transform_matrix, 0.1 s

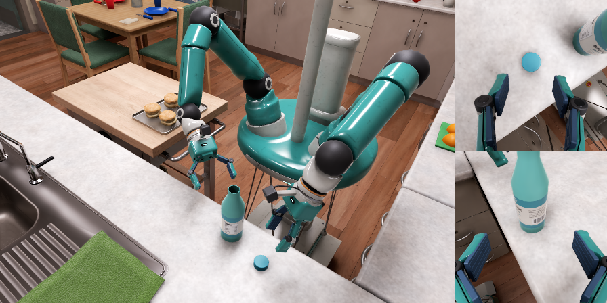R 533 -17 101, 42 80 -43, 89 -46 0, 96. L 587 205 105, 33 -24 -91, -62 -79 -2, 55. Camera 1056 390 731, -64 -46 -62, -60 80 3
right matrix: 0.199 0.887 0.417 0.533 0.376 -0.462 0.803 -0.017 0.905 -0.003 -0.425 0.101; gripper: 0.096
left matrix: 0.713 -0.619 0.331 0.587 -0.572 -0.785 -0.236 0.205 0.406 -0.021 -0.913 0.105; gripper: 0.055

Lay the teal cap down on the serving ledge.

done
